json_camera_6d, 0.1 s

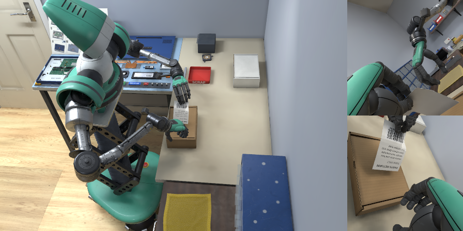R 6 98 1602, 6 69 72, 75 -50 42, 36, tips 15 22 124, 21 72 125, 4 73 125, -12 73 121, -27 75 109. L 38 -67 1683, 27 96 -5, 11 2 99, 0, tips 15 -41 123, 21 -52 125, 4 -53 124, -12 -47 121, -28 -50 110. Base. Camera 2170, -9 -68 -73
{"right": {"position": [0.006, 0.098, 1.602], "rotation": [-0.654, -0.514, 0.555, 0.754, -0.505, 0.421], "gripper": 0.036, "thumb": [0.015, 0.022, 0.124], "index": [0.021, 0.072, 0.125], "middle": [0.004, 0.073, 0.125], "ring": [-0.012, 0.073, 0.121], "little": [-0.027, 0.075, 0.109]}, "left": {"position": [0.038, -0.067, 1.683], "rotation": [-0.956, 0.276, 0.100, 0.109, 0.017, 0.994], "gripper": 0.000, "thumb": [0.015, -0.041, 0.123], "index": [0.021, -0.052, 0.125], "middle": [0.004, -0.053, 0.124], "ring": [-0.012, -0.047, 0.121], "little": [-0.028, -0.050, 0.110]}, "base": [0.000, 0.000, 0.000]}

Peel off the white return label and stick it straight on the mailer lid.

{"right": {"position": [0.007, 0.098, 1.602], "rotation": [-0.654, -0.515, 0.554, 0.754, -0.504, 0.421], "gripper": 0.036, "thumb": [0.015, 0.022, 0.124], "index": [0.021, 0.073, 0.125], "middle": [0.004, 0.073, 0.125], "ring": [-0.012, 0.073, 0.121], "little": [-0.027, 0.076, 0.109]}, "left": {"position": [0.039, -0.057, 1.682], "rotation": [-0.952, 0.288, 0.100, 0.109, 0.017, 0.994], "gripper": 0.000, "thumb": [0.014, -0.047, 0.121], "index": [0.020, -0.048, 0.123], "middle": [0.004, -0.052, 0.123], "ring": [-0.012, -0.047, 0.121], "little": [-0.028, -0.050, 0.110]}, "base": [0.000, 0.000, 0.000]}
